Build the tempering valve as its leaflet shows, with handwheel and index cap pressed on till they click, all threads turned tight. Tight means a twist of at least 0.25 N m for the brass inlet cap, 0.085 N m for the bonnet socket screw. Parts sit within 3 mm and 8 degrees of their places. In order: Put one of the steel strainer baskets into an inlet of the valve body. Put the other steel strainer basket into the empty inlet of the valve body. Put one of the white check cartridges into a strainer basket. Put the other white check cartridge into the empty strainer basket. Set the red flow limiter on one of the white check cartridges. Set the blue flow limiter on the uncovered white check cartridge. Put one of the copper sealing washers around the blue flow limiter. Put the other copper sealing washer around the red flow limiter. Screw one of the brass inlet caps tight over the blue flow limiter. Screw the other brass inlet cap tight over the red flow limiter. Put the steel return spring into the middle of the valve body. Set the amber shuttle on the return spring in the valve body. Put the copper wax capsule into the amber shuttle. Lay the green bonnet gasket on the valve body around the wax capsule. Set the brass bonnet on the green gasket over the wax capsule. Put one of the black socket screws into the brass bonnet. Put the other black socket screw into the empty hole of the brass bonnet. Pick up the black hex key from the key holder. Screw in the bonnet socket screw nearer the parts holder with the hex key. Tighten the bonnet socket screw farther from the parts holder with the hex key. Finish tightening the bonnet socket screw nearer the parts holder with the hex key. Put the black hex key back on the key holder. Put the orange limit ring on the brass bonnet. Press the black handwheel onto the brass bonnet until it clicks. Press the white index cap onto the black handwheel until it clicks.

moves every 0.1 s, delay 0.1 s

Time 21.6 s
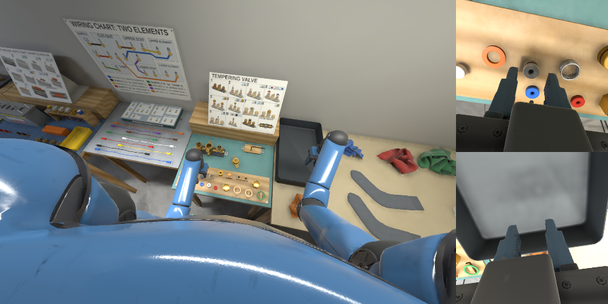C559 R614686343500600500598500482036e576641274 L463710335500600500598500482038e451650256 E511560

L499507500500499500500
L499514500
L499514500
L500510500
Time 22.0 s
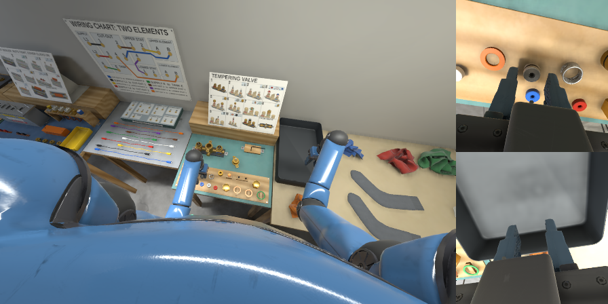C559 R614686343500600500598500482036e576641274 L463713335500600500598500483038e451650256 E511560

L500505500
hold
hold
L500500500500500500482
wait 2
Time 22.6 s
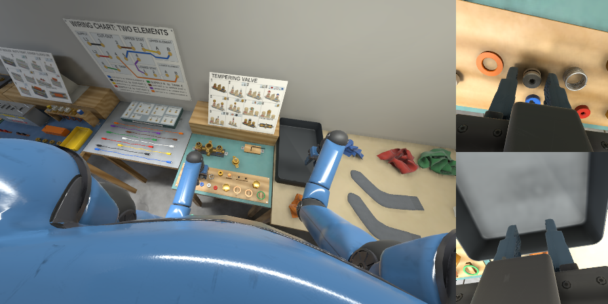C559 R614686343500600500598500482036e576641274 L463716335500600500598500483038e451650256 E511560

hold
hold
hold
hold
